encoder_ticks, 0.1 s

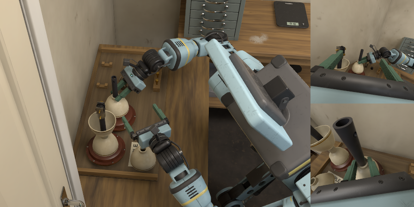R joints -13 64 49 121 -112 45 9, 475 -525 166, 81 6 -58, 7 -100 0, 32. L joints 84 -9 -52 91 -113 35 -20, 468 -272 323, 9 -100 3, -100 -9 -1, 110. Torso joints 334. Base. Camera 822 651 1523, -27 -60 -76, -92 40 1
1895,2777,2604,3420,768,2563,2147,32,3001,1950,1454,3088,767,2448,1821,110,334,0,0,2048

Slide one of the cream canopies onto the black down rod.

1898,2765,2562,3410,744,2522,2142,29,3001,1950,1454,3088,768,2447,1820,110,335,0,0,2048
